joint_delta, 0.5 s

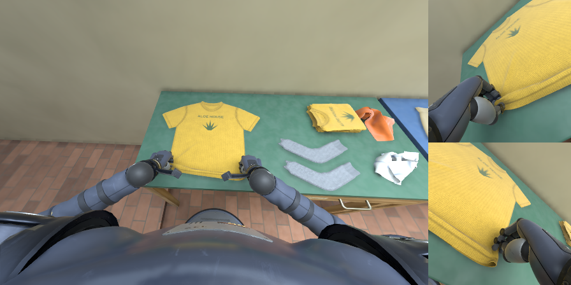R joints 3 33 -51 132 -8 -87 58, 353 -114 813, 0 0 -100, 100 -1 0, 0, tips 16 66 111, 23 45 120, 4 49 121, -12 52 122, -28 54 110. L joints -7 51 -36 136 3 -72 58, 356 213 815, 1 -1 -100, -100 1 -1, 0, tips 17 -47 120, 17 -62 125, 3 -58 124, -12 -55 122, -28 -57 109. Torso joints 722. Base. Head 3 58. Camera 118 3 1419, 53 3 -85, 5 -100 0

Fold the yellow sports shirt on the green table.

R502499501499501500499500t499481513i498502504m500497504r500495500l500494500 L502499499496502500498500t504473483i502523491m501510495r500501500l501501500 B500500500 E499500
